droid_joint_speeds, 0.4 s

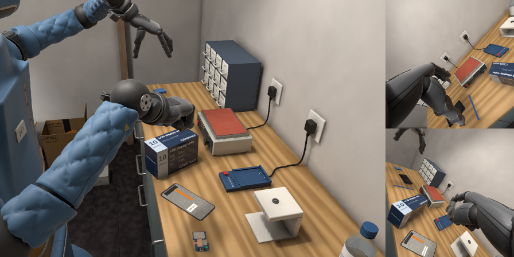R joints 76 63 -47 114 84 -61 12, 556 -234 1047, 18 24 -95, 77 57 29, 0, tips 35 77 94, 30 110 121, 6 41 65, -13 38 59. L joints 111 44 -72 112 70 -96 55, 553 184 1112, 7 10 -99, -99 11 -6, 96, tips 17 11 123, 29 -105 124, 6 -105 125, -18 -105 121. Torso joints 282. Camera 434 -856 1438, 22 83 -51, 97 -23 3

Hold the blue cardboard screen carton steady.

[-0.28, -0.12, 0.00, -0.22, 0.27, 0.34, -0.71, 1.00, 0.000, 0.000, 0.000, 0.000, 0.000, 0.000, 0.000, 0.000, 0.000, 0.000, 0.000, 0.000, -0.06, -0.25, -0.26, 0.30, -0.43, 0.08, -0.07, 0.00, 0.000, 0.003, -0.002, 0.000, 0.000, 0.000, 0.000, -0.005, 0.000, 0.000, -0.003, 0.000, 0.005]
